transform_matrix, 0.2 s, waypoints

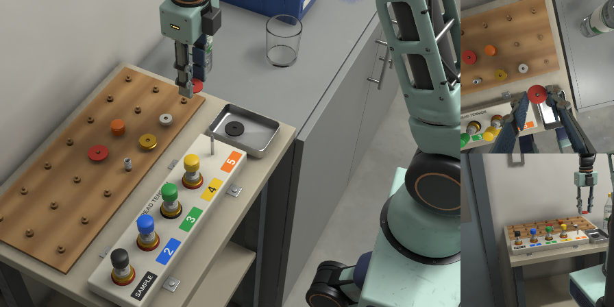R 488 -133 127, 1 -1 -100, -13 -99 1, 37. Camera 115 690 961, 22 -62 -76, -94 -35 1
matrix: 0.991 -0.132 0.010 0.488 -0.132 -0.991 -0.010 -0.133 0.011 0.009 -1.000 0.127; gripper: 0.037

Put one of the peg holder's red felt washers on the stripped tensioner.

matrix: 0.991 -0.132 0.001 0.456 -0.132 -0.991 -0.006 -0.095 0.002 0.006 -1.000 0.127; gripper: 0.031
